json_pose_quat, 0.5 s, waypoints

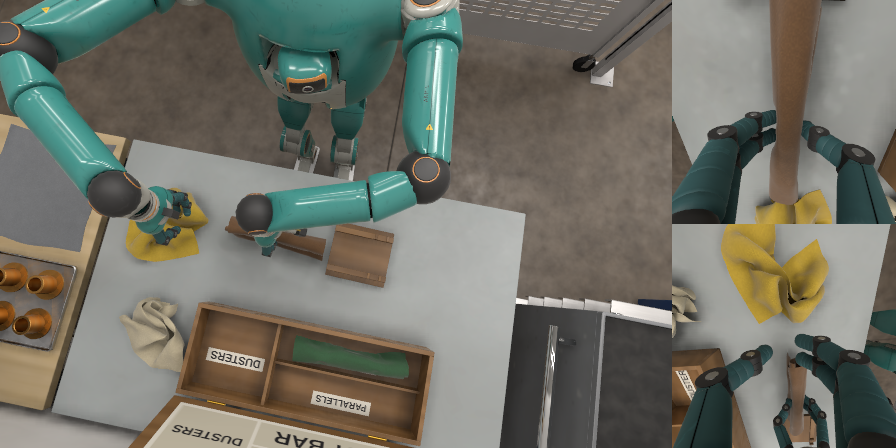R 504 -198 1006, -1 0 -100, -100 2 1, 24, tips 0 -21 145, 12 20 147, -12 20 147. L 481 0 916, 1 0 -100, 100 -5 1, 20, tips 0 24 146, 12 -13 147, -12 -13 147. Base. Camera 578 163 1804, -16 -3 -99, -20 98 0
{"right": {"position": [0.504, -0.198, 1.006], "rotation": [0.002, 0.699, -0.715, -0.002], "gripper": 0.024, "thumb": [0.000, -0.021, 0.145], "index": [0.012, 0.020, 0.147], "middle": [-0.012, 0.020, 0.147]}, "left": {"position": [0.481, 0.000, 0.916], "rotation": [0.004, 0.724, 0.689, 0.000], "gripper": 0.020, "thumb": [0.000, 0.024, 0.146], "index": [0.012, -0.013, 0.147], "middle": [-0.012, -0.013, 0.147]}, "base": [0.000, 0.000, 0.000]}

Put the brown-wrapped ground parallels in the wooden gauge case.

{"right": {"position": [0.503, -0.198, 1.006], "thumb": [0.000, -0.022, 0.145], "middle": [-0.012, 0.021, 0.147]}, "left": {"position": [0.480, -0.001, 0.929], "gripper": 0.005, "thumb": [0.000, -0.005, 0.133], "index": [0.012, 0.010, 0.136], "middle": [-0.012, 0.010, 0.136]}}
